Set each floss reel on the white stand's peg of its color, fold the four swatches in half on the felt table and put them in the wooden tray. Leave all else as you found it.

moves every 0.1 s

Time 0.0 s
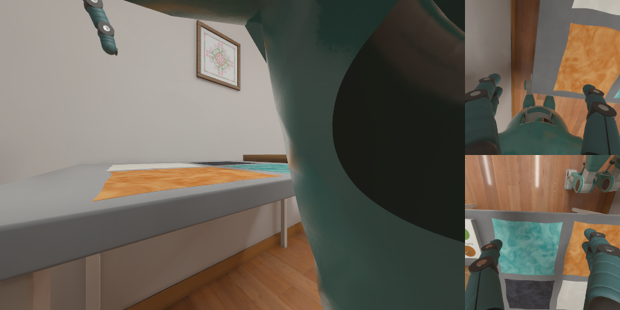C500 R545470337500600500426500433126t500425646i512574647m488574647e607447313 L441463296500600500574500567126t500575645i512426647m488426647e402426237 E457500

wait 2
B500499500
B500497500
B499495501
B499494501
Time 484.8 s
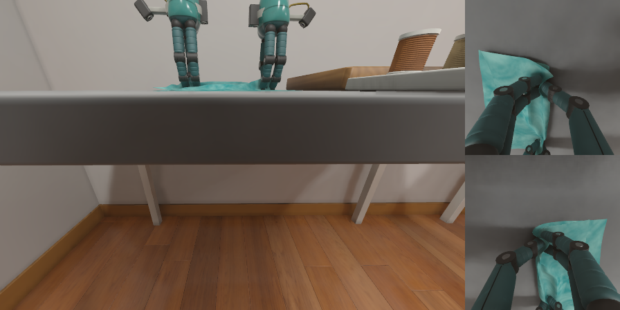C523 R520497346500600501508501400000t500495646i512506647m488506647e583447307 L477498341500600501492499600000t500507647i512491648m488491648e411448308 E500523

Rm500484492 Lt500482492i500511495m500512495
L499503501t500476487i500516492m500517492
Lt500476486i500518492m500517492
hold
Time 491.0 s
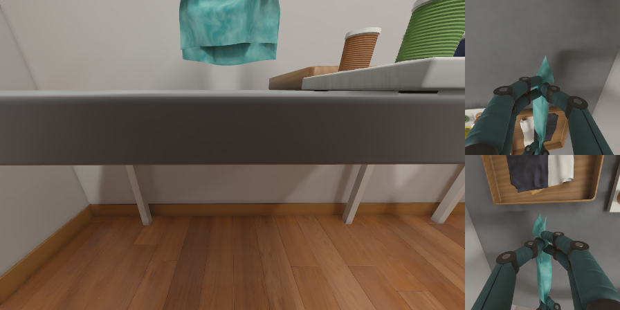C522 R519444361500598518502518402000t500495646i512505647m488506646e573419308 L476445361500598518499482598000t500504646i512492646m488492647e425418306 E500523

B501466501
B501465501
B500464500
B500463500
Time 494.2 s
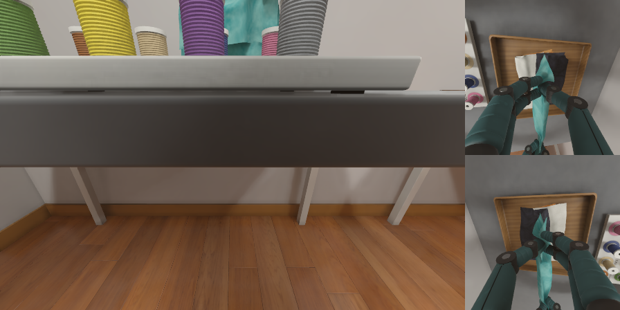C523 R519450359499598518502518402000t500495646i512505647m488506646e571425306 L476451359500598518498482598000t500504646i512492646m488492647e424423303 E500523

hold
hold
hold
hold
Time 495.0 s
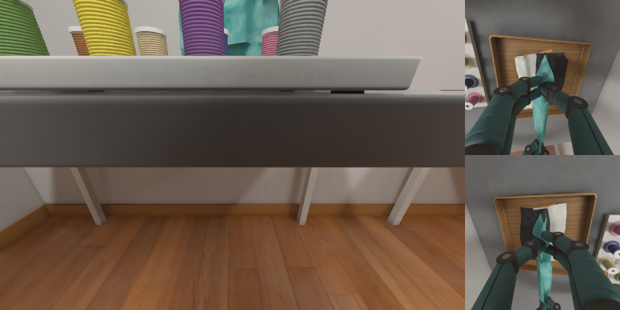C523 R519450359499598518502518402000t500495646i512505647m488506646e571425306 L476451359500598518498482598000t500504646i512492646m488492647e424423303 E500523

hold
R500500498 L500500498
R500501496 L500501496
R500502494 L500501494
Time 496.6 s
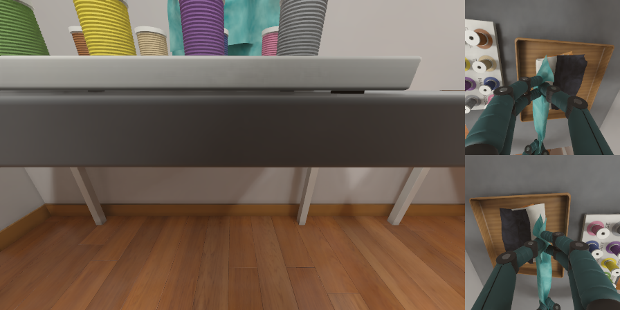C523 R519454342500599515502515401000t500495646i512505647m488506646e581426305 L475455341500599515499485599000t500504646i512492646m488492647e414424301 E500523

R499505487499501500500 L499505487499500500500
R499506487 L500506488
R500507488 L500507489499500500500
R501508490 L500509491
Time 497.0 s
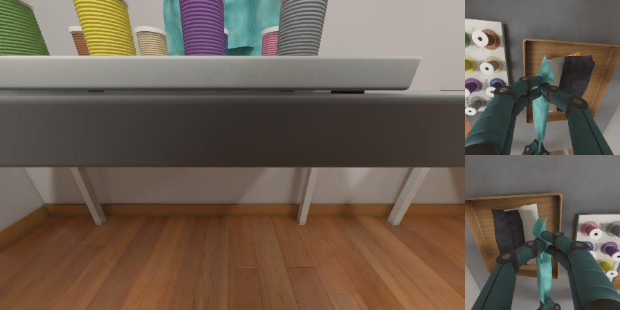C523 R519457336500599514501514401000t500495646i512505647m488506646e583427304 L475458336500599514499486599000t500504646i512492646m488492647e411425300 E500523

R500510492 L500510493
R500512495 L500512495
R500514498 L500513498
R500514500 L500514501
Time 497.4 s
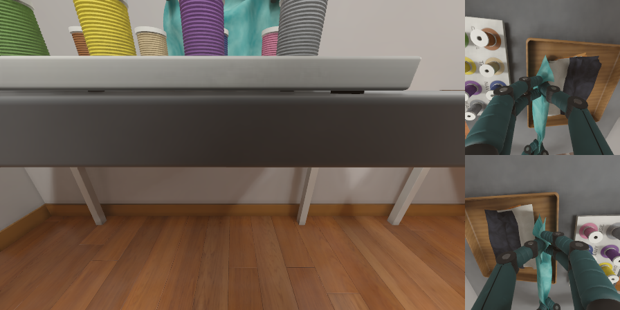C523 R519461335500599514501514401000t500495646i512505647m488506646e585429304 L476463334500599514499486599000t500504646i512492646m488492647e410427300 E500523

R500513502 L500514503
R500512505 L500512506
R500511508 L500510508
R500510510 L500510510
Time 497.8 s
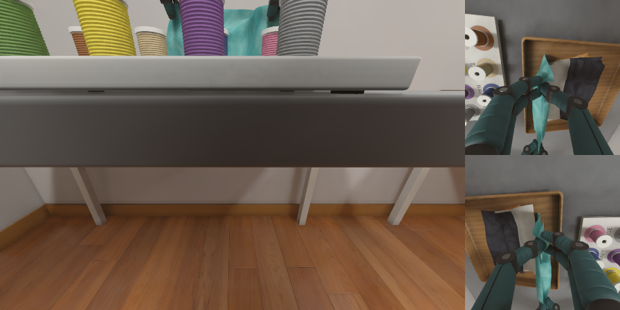C523 R519467337500599514501514401000t500495646i512505647m488506646e586432305 L475469337500599514499486599000t500504646i512492646m488492647e409430301 E500523

R500509511 L500509511
R500508511 L500508511
R500508510 L500507510
R500507509 L500506509
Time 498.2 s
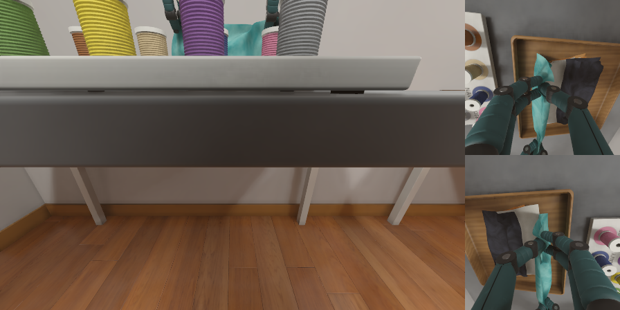C523 R519471342500599514501514401000t500495646i512505647m488506646e585434307 L475472342500599514499486599000t500504646i512492646m488492647e410432302 E500523

R500505507 L500505507
R500504505 L500504505
R500503504 L500503504e500498499
hold
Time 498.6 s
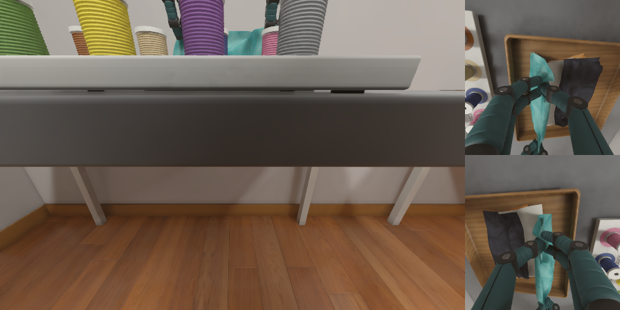C523 R519473344500599514501514401000t500495646i512505647m488506646e584435307 L475474344500599514499486599000t500504646i512492646m488492647e411433303 E500523

hold
hold
hold
R500501502 L500501501
R500502504 L500503503
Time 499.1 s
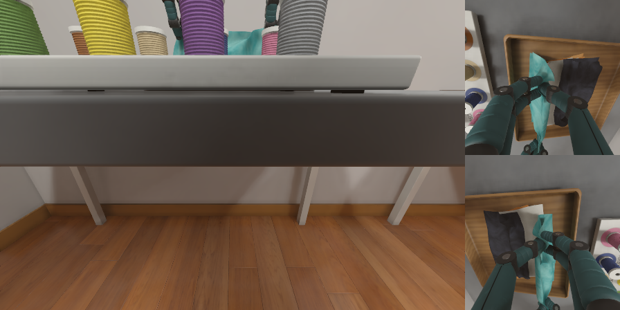C523 R519473344500599514501514401000t500495646i512505647m488506646e584435307 L475474344500599514499486599000t500504646i512492646m488492647e411432303 E500523

R500504505 L500505505
R500505507 L500505507
R500506509 L500506509
R500507510 L500507510
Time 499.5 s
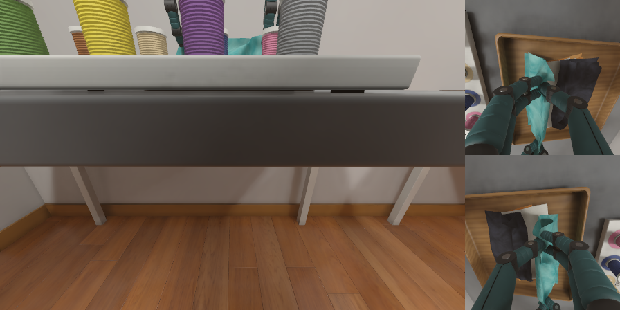C523 R519475348500599514501514401000t500495646i512505647m488506646e583436308 L475476347500599514499486599000t500504646i512492646m488492647e411434304 E500523

R500508511 L500508510
R500508511 L500508510
R499508511 L500508510
R499508511 L500508510
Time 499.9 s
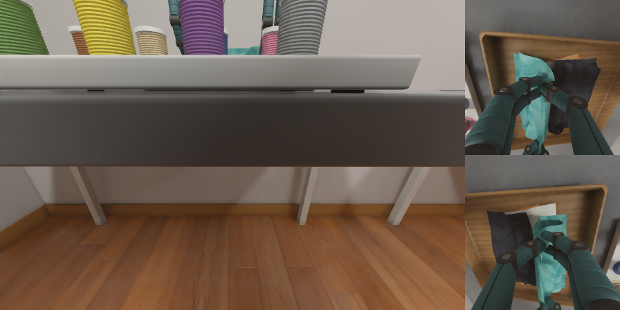C523 R518478353500599514501514401000t500495646i512505647m488506646e582439309 L475480352500599514499486599000t500504646i512492646m488492647e413436305 E500523

R500507511e497500501 L500508510
R501507511 L500508510
R500507511501499500500 L500508510
R500508511 L500509510
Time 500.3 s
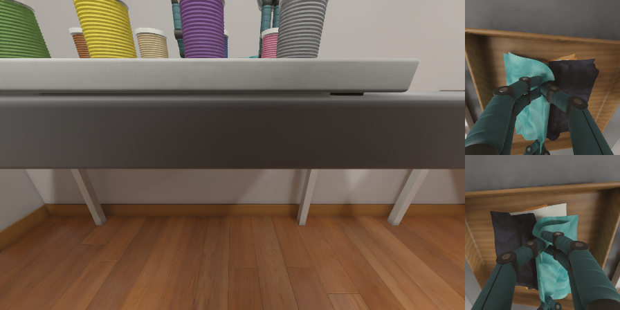C523 R518482358500599514501514401000t500495646i512505647m488506646e580440310 L475484356500599514499486599000t500504646i512492646m488492647e414438306 E500523

R500508511 L500509509
R500508510 L500509508
R500507508 L500509507
R500507507 L500508506
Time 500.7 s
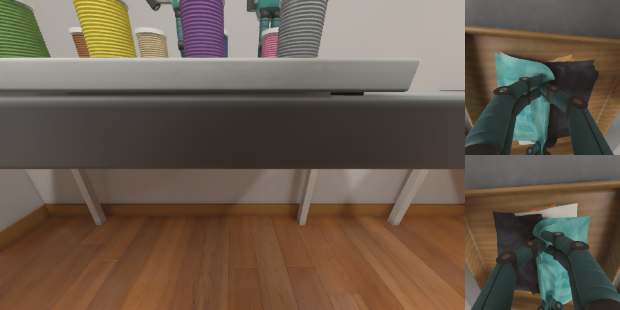C523 R518485362500599514502514401000t500495646i512505647m488506646e578442311 L475488359500599514499486599000t500504646i512492646m488492647e416440308 E500523

R500506505 L500505504
R500504503 L500503503
hold
hold
R500500500
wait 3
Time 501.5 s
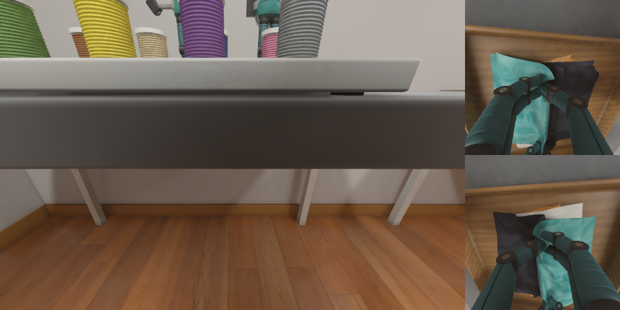C523 R518487363500599514502514401000t500495646i512505647m488506646e578443312 L475489361500599514499486599000t500504646i512492646m488492647e416441308 E500523

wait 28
R500501498 L500501499
R500502495
R500502494 L500501499
R500502495 L500501498
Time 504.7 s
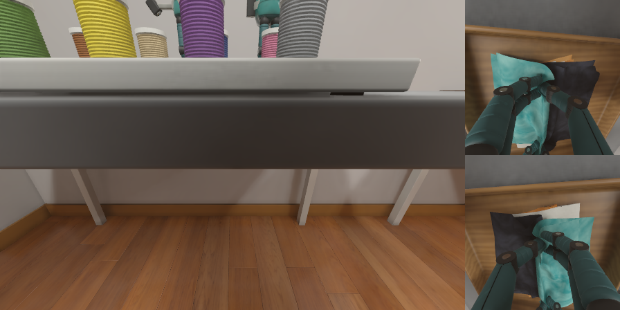C523 R518487361500599514502514401000t500495646i512505647m488506646e579443311 L475489360500599514499486599000t500504646i512492646m488492647e416441308 E500523

R500502495 L500502498
R500502495
R500502497
R500501499
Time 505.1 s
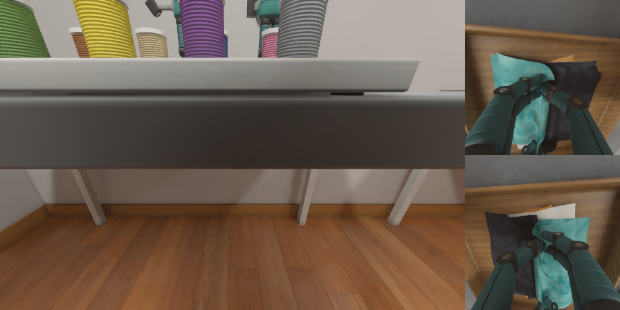C523 R518488359500599514502514401000t500495646i512505647m488506646e580443311 L475490360500599514499486599000t500504646i512492646m488492647e415441308 E500523

hold
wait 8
R500499500499500500500t500520489i500486493m500486493 Lt500481488i500514493m500515493
Rt500505495i500498497m500498497 L500499500t500495495i500503497m500503497
R500499501t500487499i500513500m500513500 L500499500499500500500t500514499i500489499m500489499
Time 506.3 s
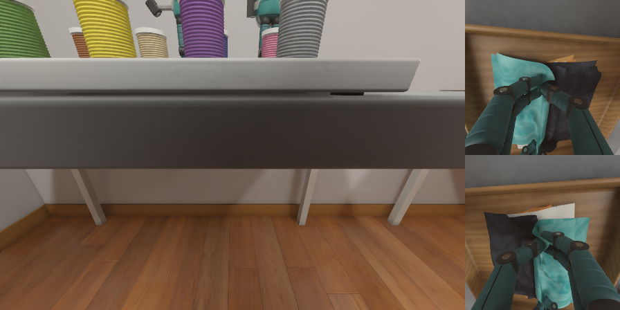C523 R518488359500599513502513401000t500495646i512506647m488506646e580443311 L475490360500599514499486599000t500504646i512492646m488492647e415441308 E500523

R500499501t500479500i500519500m500518500 L500499501t500522500i500483501m500483500
R500499501499500500500t500478501i500519501m500518501 L500499501t500522501i500483501m500483501
R500498501t500488501i500511501m500510501 L500498501499500500500t500512501i500490501m500490501
R500498501499500500500t500496500i500504500 Li500496500
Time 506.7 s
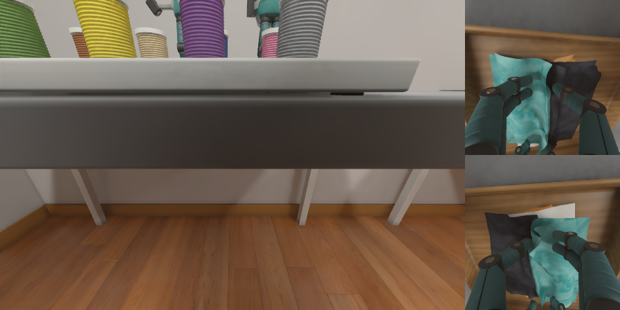C523 R518487360500599512501512401034t500474645i512525647m488524646e579443311 L475489360500599512499488599033t500526645i512476646m488476646e416441308 E500523

Rm500501500 L500499501m500499500
R500499501 L500499501
R500498501499500500500 L500498501499500500500
R500496501 L500496501
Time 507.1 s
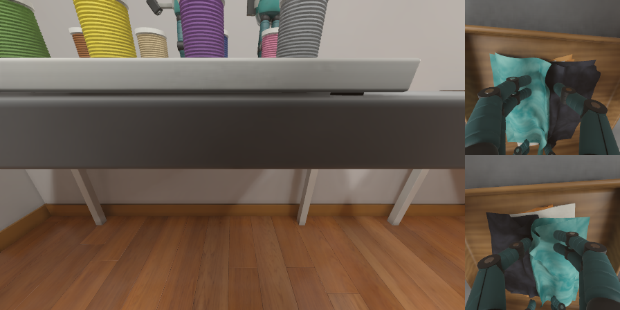C523 R518487360500599511502511401035t500474645i512525646m488525647e578443312 L475489360500599511499489599035t500527646i512475646m488475646e417441308 E500523

R499494501 L500494501499500500500
R499490502499500500500 L500490501499500500500
R500487502498500500500 L500486501498500500500
R501483501498500500500 L500482501498500500500
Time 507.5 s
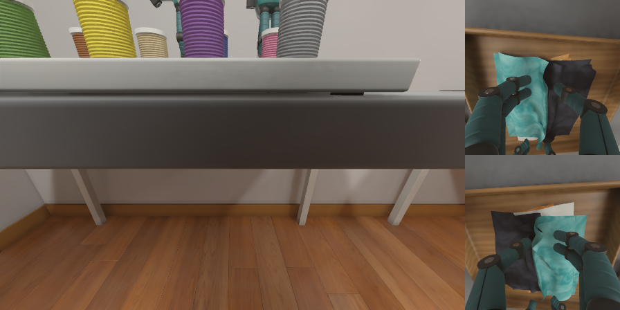C523 R518483361500600509502509400035t500474645i512525646m488525647e577441312 L475484361500600509499491600035t500527646i512475646m488475646e419439308 E500523

R500480500498501500500 L500480500498500500500
R500481499497501500500 L500482499498500500500
R500485499 L500485498498500500500
R500488500499500500500 L500489499498500500500
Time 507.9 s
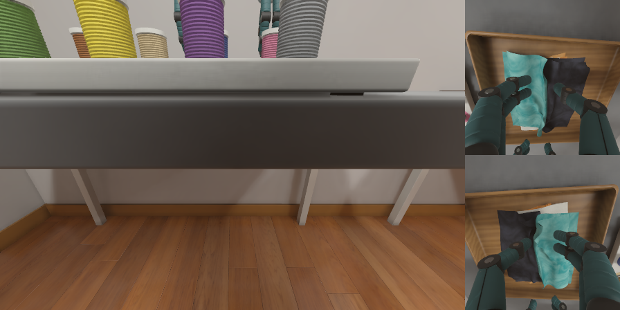C523 R518475360500600506501506400035t500474645i512525646m488525647e574438311 L475477361500600506499494600035t500527646i512475646m488475646e421436308 E500523

R500492499 L500492499
R500496500 L501496500
R500499500
L500500500
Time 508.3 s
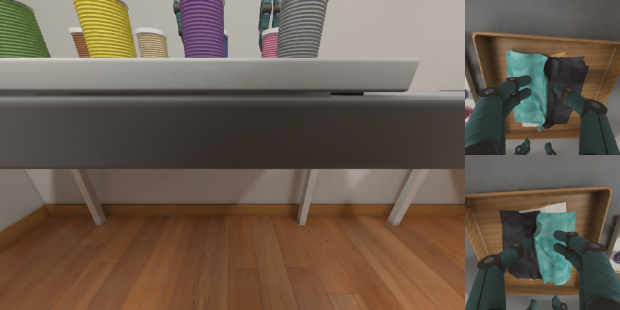C523 R518473360500600506501506400035t500474645i512525646m488525646e573437311 L475474360500600505499495600035t500527646i512475646m488475646e423435308 E500523

hold
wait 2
R500501498
R500503495499500500500
R501505492
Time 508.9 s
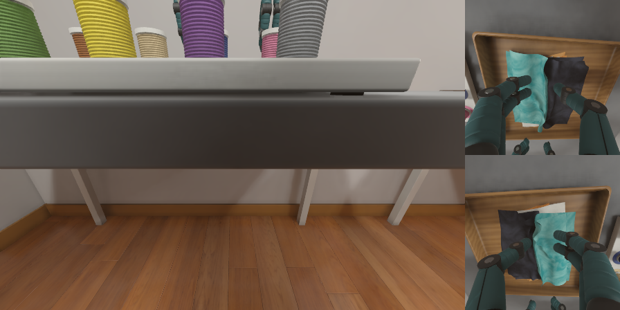C523 R518473359500600505501505400035t500474645i512525646m488525647e574437311 L475474360500600505499495600035t500527646i512475646m488475646e422435308 E500523

R502506490500501500500
R502508488
R501509486500501500500
R502509486499502500500
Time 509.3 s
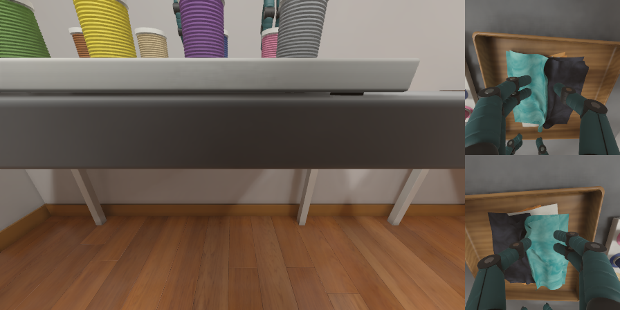C523 R519477354500600505500505400035t500474645i512525646m488525646e578438310 L475474360500600505499495600035t500527646i512475646m488475646e422435308 E500523

R502510487
R502512488499501500500
R501514490500501500500
R500515494500502500500
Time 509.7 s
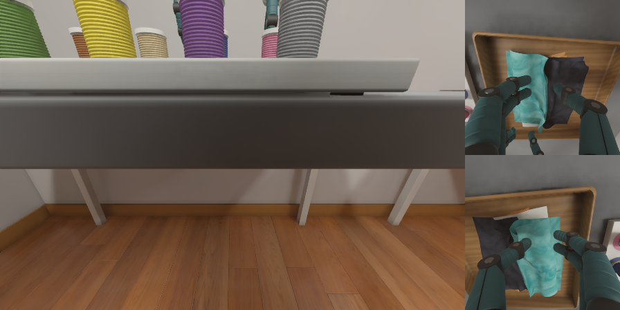C523 R520482349500600505498505400035t500474645i512525646m488525646e582440310 L475474360500600505499495600035t500527646i512475646m488475646e422435308 E500523

R500516496
R500517498499501500500
R500516499499501500500
R500514499500501500500
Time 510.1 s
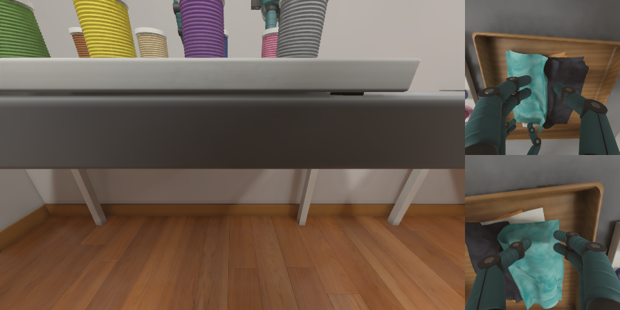C523 R520489348500600504495504400035t500474645i512525646m488525646e584444310 L475474360500600505499495600035t500527646i512475646m488475646e422435308 E500523

R500512499500501500500
R500508499
R500505500
hold
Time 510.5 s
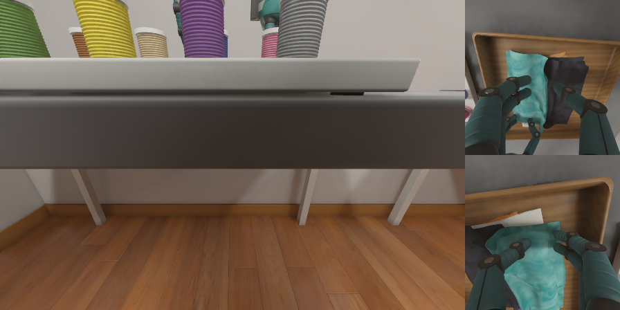C523 R520492347500600504494504400035t500474645i512525646m488525646e584446310 L475474360500600505499495600035t500527646i512475646m488475646e422435308 E500523

R500501500
hold
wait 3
R500501500
hold
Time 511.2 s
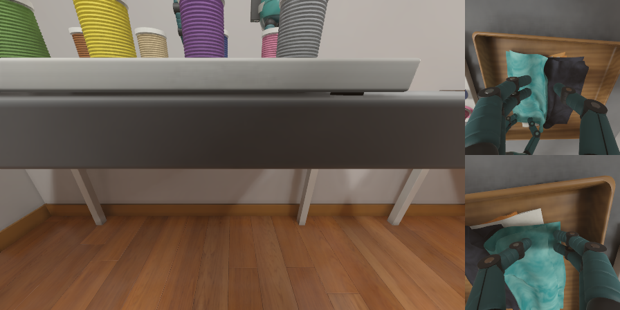C523 R520493347500600504494504400035t500474645i512525646m488525646e584446310 L475474360500600505499495600035t500527646i512475646m488475646e422435308 E500523

R500502500
hold
R500502500
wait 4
R501502501499500500500
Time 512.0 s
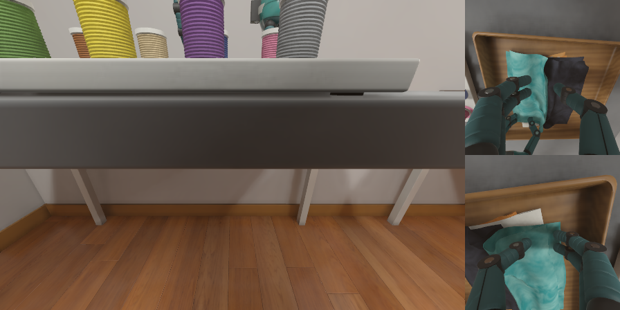C523 R520493347500600504494504400034t500474645i512525646m488525646e585446310 L475474360500600505499495600035t500527646i512475646m488475646e422435308 E500523

R501502501498500500500
R500502501497501500500m500500501
R500502501497501500500t500500501
R501502500497500500500
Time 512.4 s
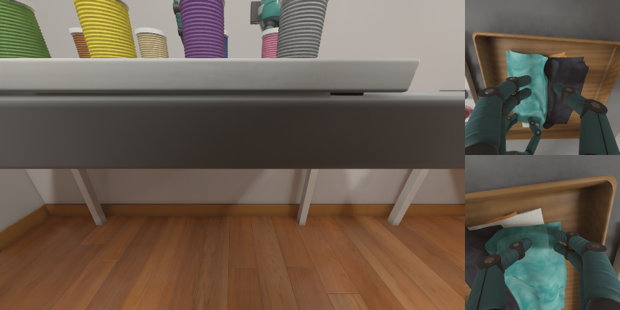C523 R520493348500600501494501400034t500475645i512525646m488525647e584446311 L475474360500600505499495600035t500527646i512475646m488475646e422435308 E500523

R501503500
R500503500499500500500m500500499
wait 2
R501503499t500505500i500492500m500495500
R501503498i500490500m500494500
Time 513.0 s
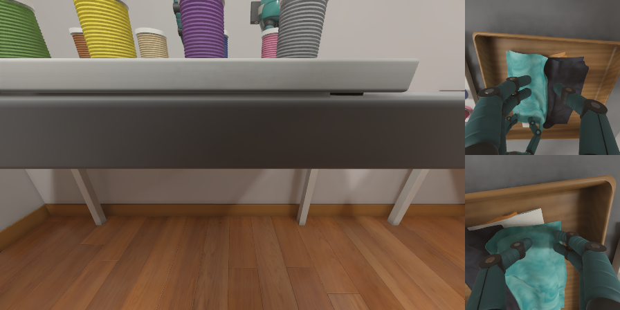C523 R520493348500600500494500400032t500475646i512524646m488524646e583446311 L475474360500600505499495600035t500527646i512475646m488475646e422435308 E500523

R500502497t500505500i500495500m500496500
R500502496t500505500i500496500m500495500
R500502496t500505500m500496500
R500502496t500504499i500497500m500498500
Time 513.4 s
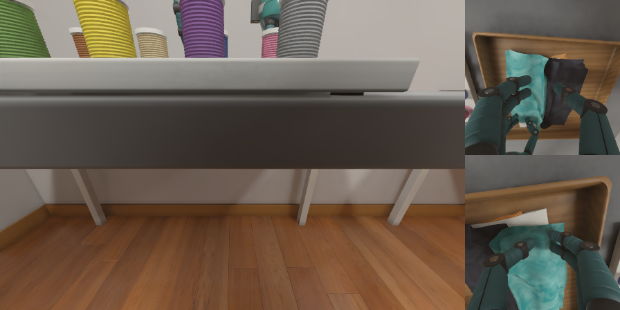C523 R520493347500600500494500400019t500481646i512517647m488518646e584446311 L475474360500600505499495600035t500527646i512475646m488475646e422435308 E500523

R500501496t500512496i500491497m500492497
R500501496t500518492i500485494m500487495
Rt500515494i500488496
R500501499t500505498i500495499m500495499
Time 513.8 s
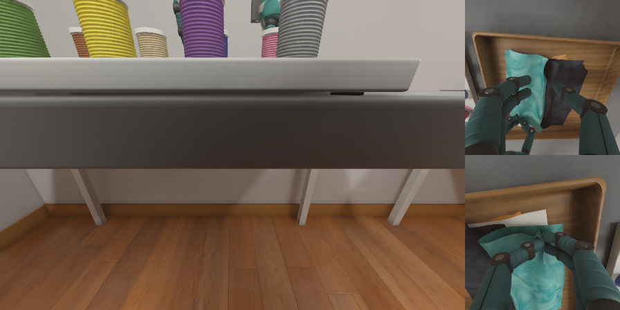C523 R520493345500600500494500400000t500494641i512507643m488509643e584446311 L475474360500600505499495600035t500527646i512475646m488475646e422435308 E500523

Rt500500501i500499501m500499501
Rt500498502i500500501m500501502
Rt500497502i500501501
Rt500497502m500501501
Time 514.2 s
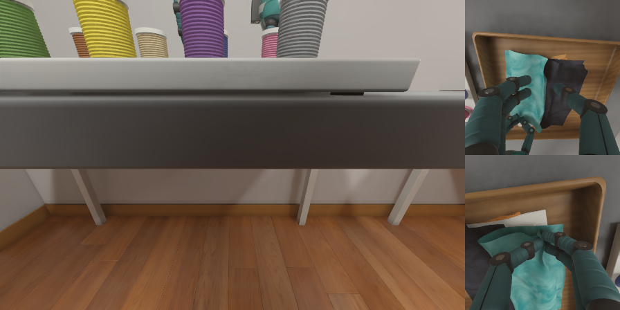C523 R520494345500600499494499400000t500492642i512507645m488509645e585446311 L475474360500600505499495600035t500527646i512475646m488475646e422435308 E500523

Ri500501501m500501501
Rt500497502i500501501m500502501
Ri500501501
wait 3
Rt500502499i500497499m500497499
Rt500508497i500493497m500493497
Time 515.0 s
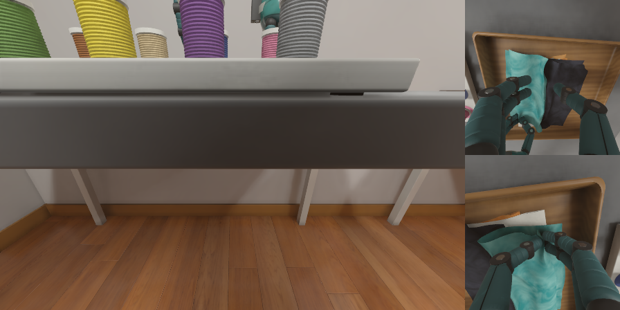C523 R520494345500600499494499400000t500491644i512507646m488510646e585446311 L475474360500600505499495600035t500527646i512475646m488475646e422435308 E500523

Rt500512494i500489495m500489495
Rt500511495
Rm500492497
hold
hold
Ri500491496m500492497
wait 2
R500498500
R500496500
